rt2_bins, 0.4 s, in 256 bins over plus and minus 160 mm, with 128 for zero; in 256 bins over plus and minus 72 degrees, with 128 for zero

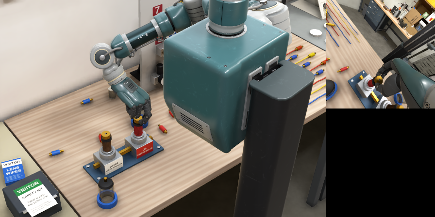R 408 -76 143, -1 0 -100, -97 -26 1, 17, tips 14 30 124, 24 61 126, 6 63 125, -10 43 56, -22 42 51. Base. Camera -480 708 1136, 55 -55 -63, -71 -71 1

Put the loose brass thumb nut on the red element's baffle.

0 127 128 127 128 127 45 251 128 128 128 128 128 128 128 128 128 128 128 128 128 128 128 128 128 128
